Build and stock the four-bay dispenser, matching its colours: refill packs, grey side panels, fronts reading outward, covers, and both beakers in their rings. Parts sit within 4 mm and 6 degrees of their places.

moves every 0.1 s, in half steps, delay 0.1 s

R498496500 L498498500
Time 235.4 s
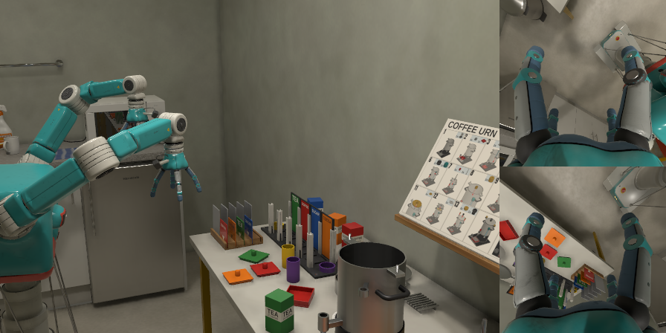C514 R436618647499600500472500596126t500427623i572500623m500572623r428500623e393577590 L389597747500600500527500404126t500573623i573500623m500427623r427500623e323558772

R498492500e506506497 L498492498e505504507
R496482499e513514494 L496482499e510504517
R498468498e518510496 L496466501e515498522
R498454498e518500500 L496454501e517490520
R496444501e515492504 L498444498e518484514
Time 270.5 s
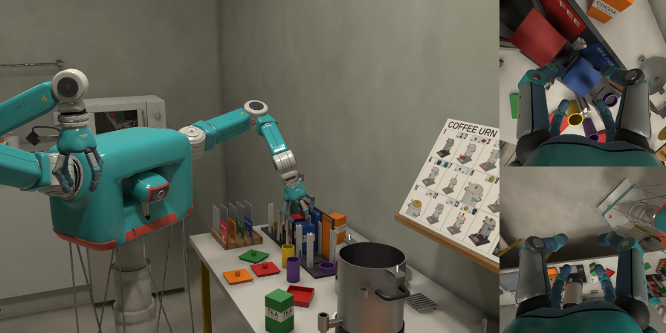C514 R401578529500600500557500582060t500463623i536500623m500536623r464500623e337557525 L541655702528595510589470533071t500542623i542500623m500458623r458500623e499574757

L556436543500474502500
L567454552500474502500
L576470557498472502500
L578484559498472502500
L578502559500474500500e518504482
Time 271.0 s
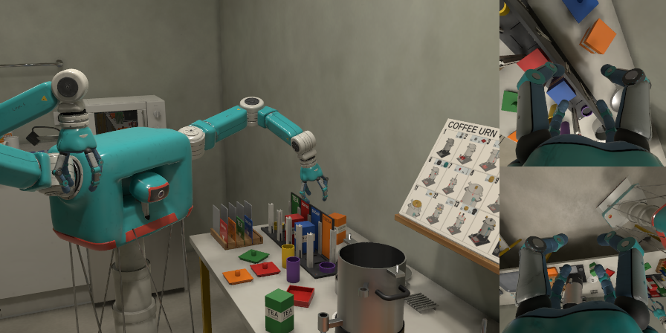C514 R401578530500600500557500582060t500463623i536500623m500536623r464500623e337557525 L559644715523596516579472555071t500543623i542500623m500458623r458500623e499572757

L574520557500476500500
L565540550500480500500
L552560542500486500500
L532560526
L514548512
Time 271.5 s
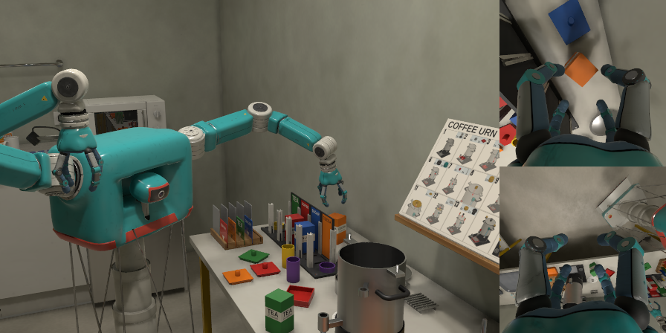C514 R402578530500600500557500582060t500463623i536500623m500536623r464500623e337557525 L574656727519596519570473566072t500543623i542500623m500458623r458500623e505578750

L502526504
L500508500
hold
hold
hold
L501518504
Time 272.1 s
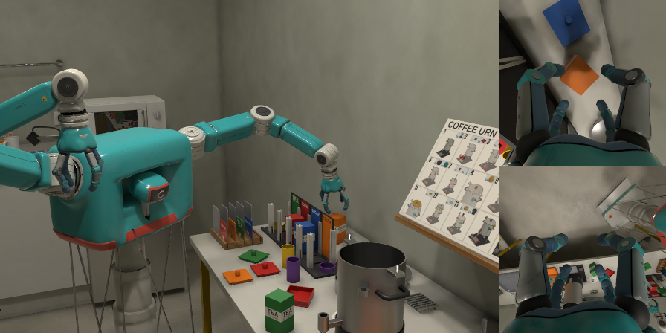C514 R401578529500600500557500582060t500463623i536500623m500536623r464500623e337557525 L575660727520596519570472566072t500543623i542500623m500458623r458500623e506580750

L505538507
L505550509
L503552506t500496500i496500500m500504500r504500500
L501542504t500495500i495500500m500505500r505500500
L500528502t500495500i495500500m500505500r505500500
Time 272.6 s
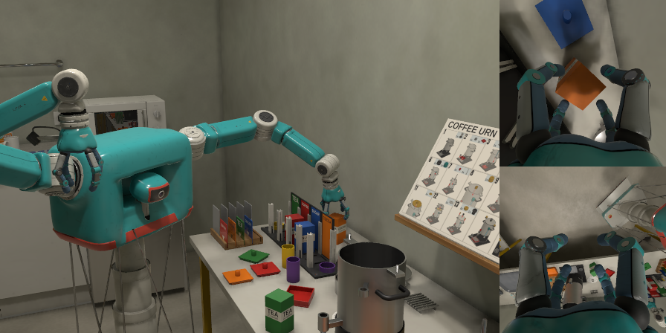C514 R401578530500600500557500582060t500463623i536500623m500536623r464500623e337557525 L576673729520596519570473566065t500539623i539500623m500461623r461500623e509586747

L500512500t500495500i495500500m500505500r505500500
L498504500t500495500i495500500m500505500r505500500
Lt500495500i495500500m500505500r505500500
Lt500495500i495500500m500505500r505500500
Lt500501500i495500500m500500499r505500500
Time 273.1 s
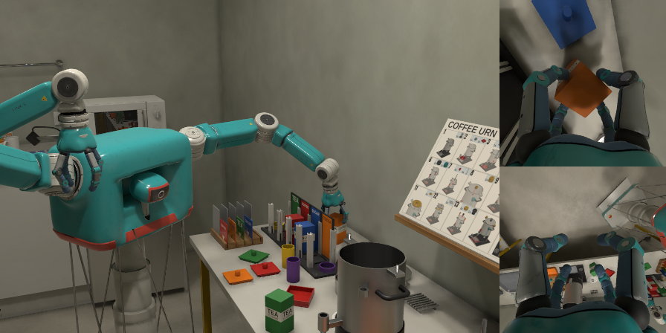C514 R401578530500600500557500582060t500463623i536500623m500536623r464500623e337557525 L576674729520596519570473566056t500534624i533500623m500465623r467500624e509587747

Lt500498499i497500499m500503499r503500499
L500494500t500494498i493500498m500509498r508500498
L500478500t500489497i488500496m500514497r513500496
L498458500i486500496m500515496r514500496
L496438499500504500500
L495422495502510498500
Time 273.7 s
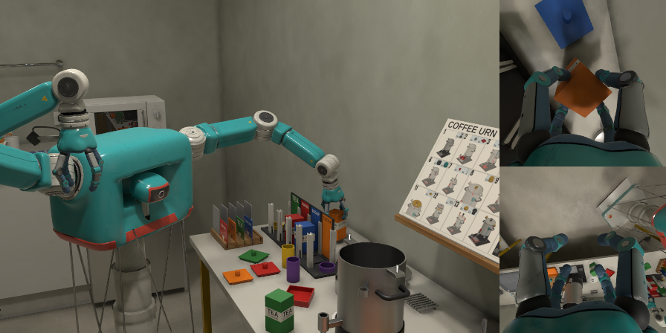C514 R401578529500600500557500582060t500463623i536500623m500536623r464500623e337557525 L576667729520596519571473565053t500533623i532500623m500466623r468500623e507583749

L488406483502514498500
L481396474502518498500
L475394461502518498500
L470400451502518498500
L464410440502518498500
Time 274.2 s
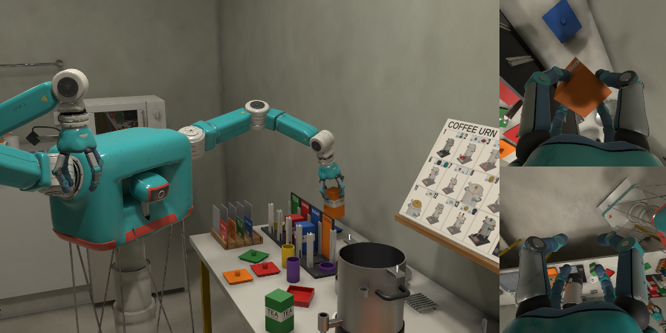C514 R401578530500600500557500582060t500463623i536500623m500536623r464500623e337557525 L571641720525595517579469553053t500533623i532500623m500466623r468500623e501573754

L459418433502520498500
L454428427501520496500
L450436422501518496500
L447452414502518498500e511482478
L446470408502518498500
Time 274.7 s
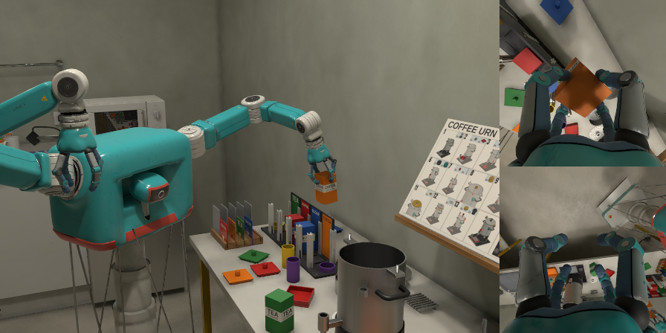C514 R401578530500600500557500582060t500463623i536500623m500536623r464500623e337557525 L557623697532594513587466536053t500533623i532500623m500466623r468500623e501568752

L446498410502516498500
L449530418502512498500
L462564436
L477586459500502500500
L490594481
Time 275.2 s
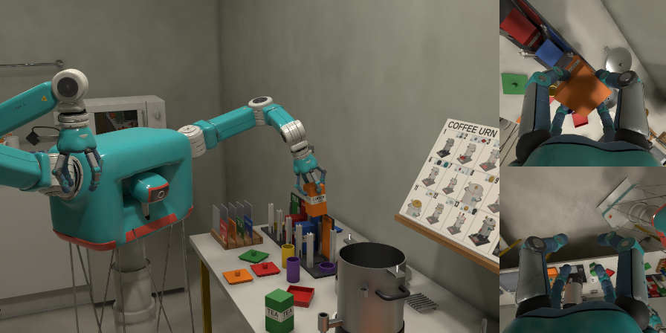C514 R401578529500600500557500582060t500463623i536500623m500536623r464500623e337557525 L547635681534593512588464530053t500533623i532500623m500466623r468500623e509572743

L496588497
L498582500
L500578500
L500570502e510522487
L498556502e509518489
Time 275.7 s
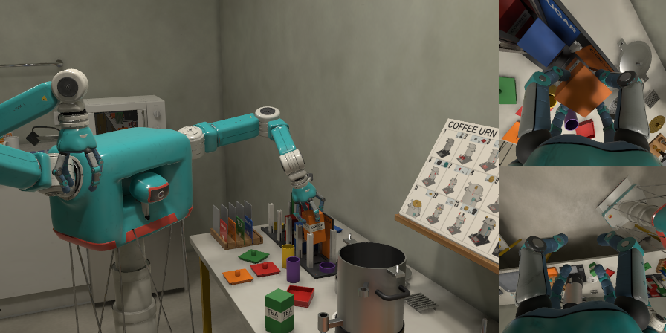C514 R402578529500600500557500582060t500463623i536500623m500536623r464500623e337557525 L547659680533594512589465530053t500533623i532500623m500466623r468500623e513580739

L500528500
L498508500
hold
L498498500
hold
hold
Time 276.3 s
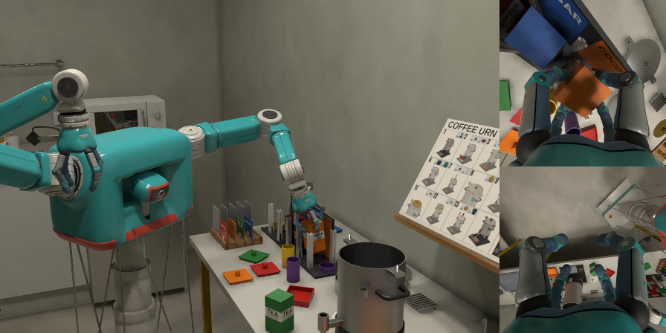C514 R401578529500600500557500582060t500463623i536500623m500536623r464500623e337557525 L547662680533594512589465530053t500533623i532500623m500466623r468500623e513582738

hold
L500508500499502496500
L500520500499502494500
L498528500
L496526501499500496500
L498522500
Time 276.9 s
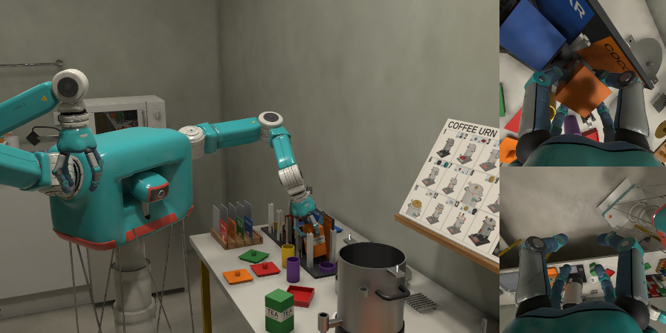C514 R402578529500600500557500582060t500463623i536500623m500536623r464500623e337557525 L547668680537592511588462529053t500533623i532500623m500466623r468500623e514585737

L500518500
L502512502500500502500
L502506502499500506500
L504502503497500508500
L504500503497500508500t500493499i490500498m500511498r510500497
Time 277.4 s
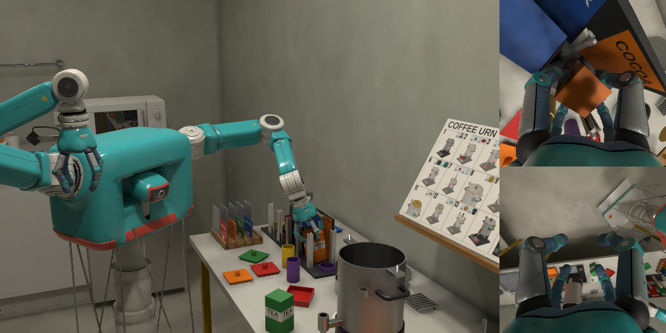C514 R401578529500600500557500582060t500463623i536500623m500536623r464500623e337557525 L547671680533594510589465529053t500533623i532500623m500466623r468500623e514587737

Lt500498499i497500499m500504499r504500499
L500496500498500502500t500501500i501500500m500499500r499500500
Lt500502500i502500500m500498500r498500500
Lt500502500i502500500m500498500r498500500
hold
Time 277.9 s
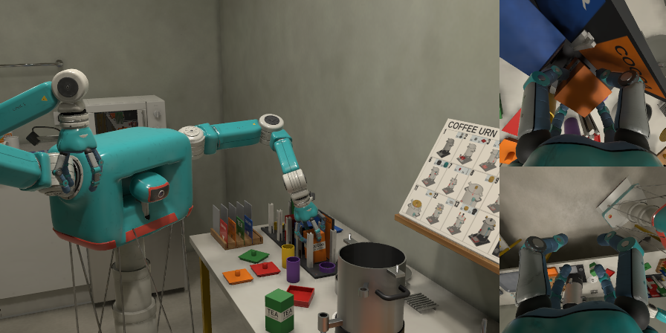C514 R401578530500600500557500582060t500463623i536500623m500536623r464500623e337557525 L548671680531595509590468530058t500535623i534500623m500464623r465500623e514586737

Lr499500500
hold
hold
L498480500
L496460499t500504500i504500500m500497500r495500500
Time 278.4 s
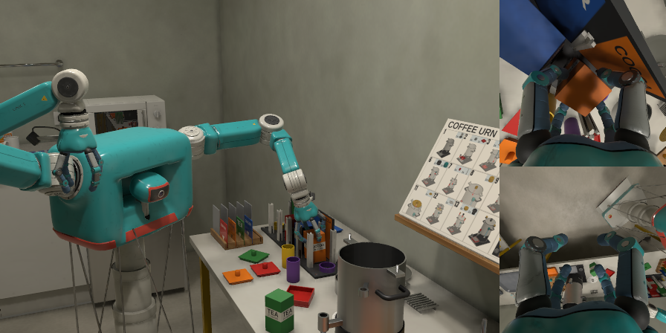C514 R402578529500600500557500582060t500463623i536500623m500536623r464500623e337557525 L548669680531595509590468530059t500536623i535500623m500463623r465500623e514586737

L491436491500502500500t500506500i507500500m500494500r493500500
L483426478500506500500
L473442447500516500500r496500500
L467468417500526502500e520492451
L463486402500530502500t500501500
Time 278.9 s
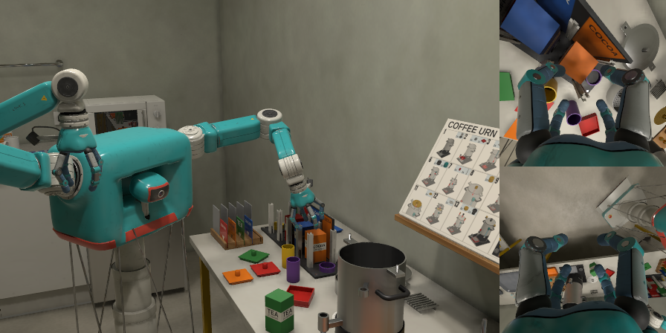C514 R401578530500600500557500582060t500463623i536500623m500536623r464500623e337557525 L543656669531595505593468520070t500542623i542500623m500458623r458500623e515581734

L463494400500530502500i501500500
L463496400500530502500
L463498400500530502500
L463500398500532500500
L463502398500532500500e509508414
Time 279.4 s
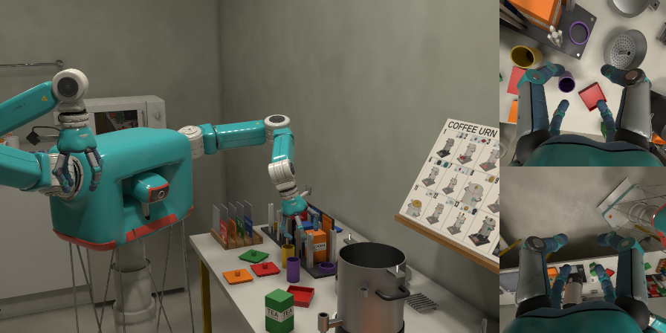C514 R401578529500600500557500582060t500463623i536500623m500536623r464500623e337557525 L533656642530595497595469493071t500542623i542500623m500458623r458500623e521585713

L461502400500530502500
L461502400500530502500
L463502400500530502500
L463502400500530500500
L463502400500530500500
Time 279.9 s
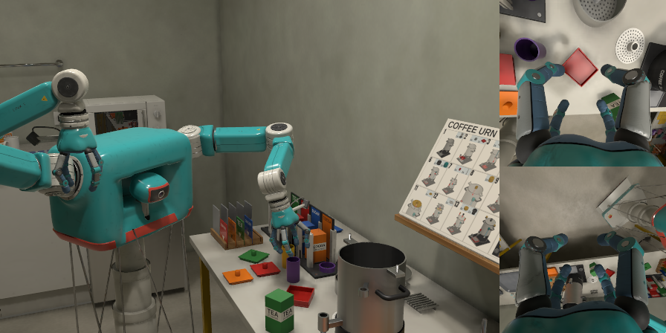C514 R402578529500600500557500582060t500463623i536500623m500536623r464500623e337557525 L522657612527596489588471464071t500542623i542500623m500458623r458500623e520588689

L461504400500530502500
L461504400500530502500
L463504400500530500500
L463504402500530500500
L464504406500530500500
